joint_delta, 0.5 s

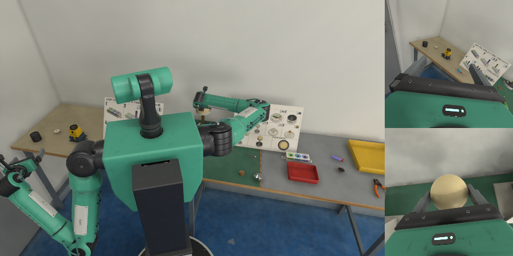R joints 72 50 -85 96 -144 68 78, 730 -346 1017, 63 -23 -74, -35 -94 0, 90. L joints -18 11 81 138 -96 78 -19, 293 562 1175, 98 5 -21, 9 -98 19, 110. Torso joints 751. Base. Camera -617 -19 1945, 77 -14 -62, -20 -98 -2

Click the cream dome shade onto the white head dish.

R492496498492495493502490 L501501497501496499502500 B500500500
